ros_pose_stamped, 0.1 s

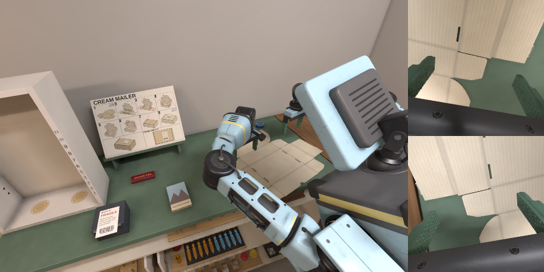R 595 -223 133, -1 5 -100, -7 100 5, 110. L 574 98 131, 0 -5 -100, -6 100 -5, 110. Base. Camera 8 561 753, 74 -34 -58, -47 -88 -8
right_pose: {position: {x: 0.5947, y: -0.2230, z: 0.1328}, orientation: {x: 0.037, y: -0.999, z: -0.026, w: 0.004}}
right_gripper: {position: 0.1100}
left_pose: {position: {x: 0.5740, y: 0.0984, z: 0.1306}, orientation: {x: -0.028, y: 0.999, z: -0.023, w: 0.001}}
left_gripper: {position: 0.1100}
base: {forward: 0.0000, left: 0.0000, turn_left: 0.000}

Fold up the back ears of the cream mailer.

right_pose: {position: {x: 0.6062, y: -0.2184, z: 0.1128}, orientation: {x: 0.037, y: -0.999, z: -0.026, w: 0.005}}
left_pose: {position: {x: 0.5854, y: 0.0957, z: 0.1106}, orientation: {x: -0.028, y: 0.999, z: -0.018, w: 0.000}}
base: {forward: 0.0000, left: 0.0002, turn_left: 0.000}
